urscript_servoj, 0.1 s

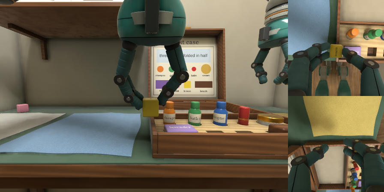R joints 98 87 -45 98 -82 107 37, 513 -359 128, 1 -1 -100, -100 0 -1, 32, tips 0 -25 146, 12 24 147, -12 24 147. L joints 129 41 -72 127 -95 96 23, 390 -12 91, 35 -2 -94, -4 -100 0, 23, tips 0 20 145, 12 -20 146, -12 -20 147. Torso joints 336. Base. Head 0 7. Camera 181 0 118, 99 0 -12, 0 -100 0
servoj([1.7060, 1.5173, -0.7786, 1.7073, -1.4314, 1.8666, 0.6476]) # right
rq_move(191) # right
set_thumb([0.000, -0.025, 0.146]) # right
set_index([0.012, 0.024, 0.147]) # right
set_middle([-0.012, 0.024, 0.147]) # right
servoj([2.2490, 0.7128, -1.2524, 2.2253, -1.6518, 1.6777, 0.3966]) # left
rq_move(208) # left
set_thumb([0.000, 0.020, 0.145]) # left
set_index([0.012, -0.020, 0.146]) # left
set_middle([-0.012, -0.020, 0.147]) # left
set_torso([0.336])
set_base([0.000, 0.000, 0.0000])
set_head([-0.0012, 0.1194])

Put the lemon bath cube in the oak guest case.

servoj([1.7051, 1.5181, -0.7781, 1.7074, -1.4306, 1.8653, 0.6470]) # right
rq_move(192) # right
set_index([0.012, 0.023, 0.147]) # right
servoj([2.2772, 0.5847, -1.2611, 2.1145, -1.6497, 1.6854, 0.4242]) # left
rq_move(237) # left
set_thumb([0.000, 0.010, 0.141]) # left
set_index([0.012, -0.013, 0.144]) # left
set_middle([-0.012, -0.012, 0.144]) # left
set_base([0.000, 0.000, -0.0001])
set_head([-0.0023, 0.1204])
